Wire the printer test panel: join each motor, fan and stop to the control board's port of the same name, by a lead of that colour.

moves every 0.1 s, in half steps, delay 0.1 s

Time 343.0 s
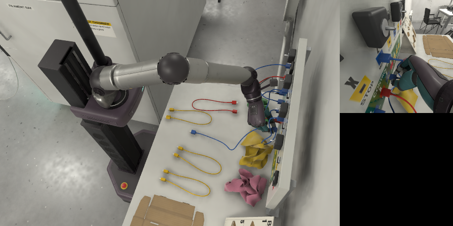C558 R566765381560577478463502407006t514532625i515560626m506545563r490543556l478542551e477674393

hold
R502500500500502500500
R506500500498504502500
R508500500498506502500
Rt502512497i502487496
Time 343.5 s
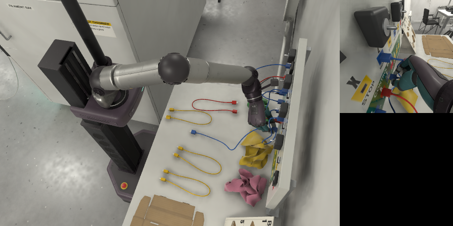C558 R566765381558578476461501408005t513533624i516561626m506544564r490543557l479541551e478675394

Rt502513496i502485495m500500499r500500499
Rt503515496i502483494
Rt504516495i503482493m500501499
Rt504518495i503480493l500501500
R502500500t504519494i504479492
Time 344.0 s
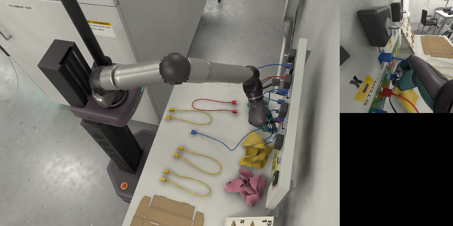C558 R566765381558578476460501408004t512534624i515561626m507545563r490543556l478542551e479675394

hold
Rt504518494
hold
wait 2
R504498498502500498500
R506498498
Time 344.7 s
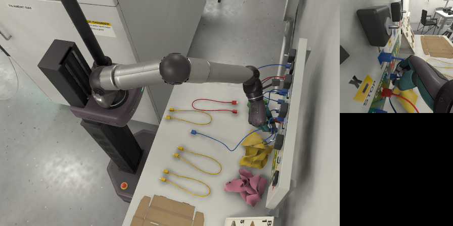C558 R566765381558578476460501408004t512534624i517561627m507545563r490543556l478542551e479676394

hold
R504500500502498498500
hold
hold
hold
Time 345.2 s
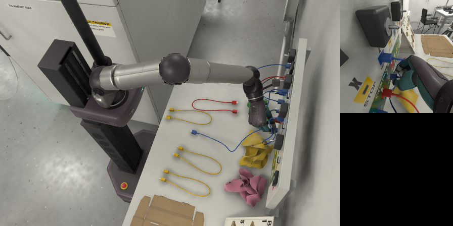C558 R566765380558578476460502408004t512534624i517561627m507545563r490543556l478542551e479675394

hold
hold
hold
R506498500502500498500
R508498500506500496500
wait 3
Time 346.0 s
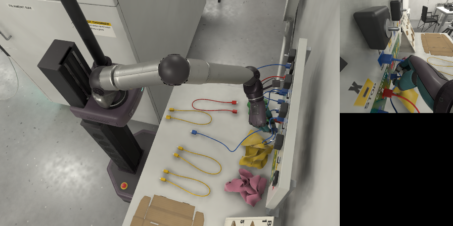C558 R567765380559578478460505409003t511535624i517561627m507545563r490543556l478542551e478675393

hold
hold
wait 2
Rt506521492i503474489
R510500502t506522492i503472489
R512500501
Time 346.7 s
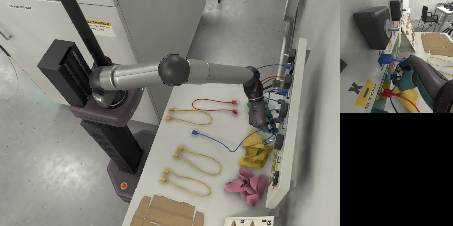C558 R567765380559578478459505409002t510536623i517562627m507545563r490543556l478542551e478675393

Rt507522492
R512498501502500498500
R512498503
hold
Ri503469487
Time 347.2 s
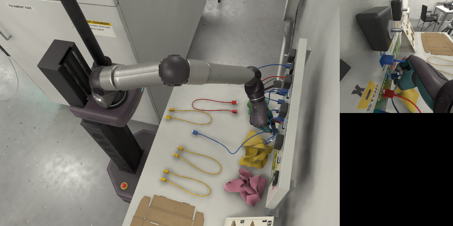C558 R568765380559578478459506409001t508539623i518563627m507545563r490543556l478542551e479676393

R504500504500496500500
R498500504500494500500
hold
R498500504500496498500
hold
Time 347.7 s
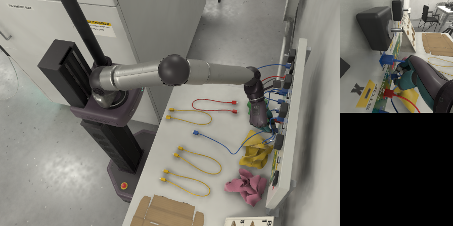C558 R567765380559578479461505408001t509538623i516563627m507545563r490543556l478542551e478675392

hold
hold
R490500508494496502500
R477500511486494503500
R465500514488492503500
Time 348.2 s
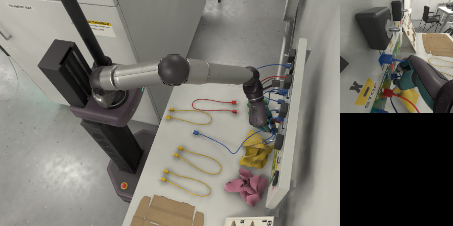C558 R566765381559577478462502407003t513535624i516562627m507545563r490543556l478542551e478674393

R459498514492494502500
R468496507498496500500t503517494i503478492
Rt503512497i502484495
hold
hold
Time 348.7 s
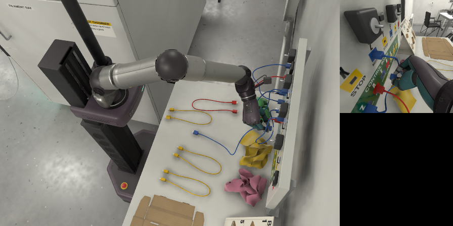C558 R561765383559577477465499406005t514533625i516560627m507545563r490543556l478542551e476671394

hold
hold
hold
hold
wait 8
R508498494502508500500
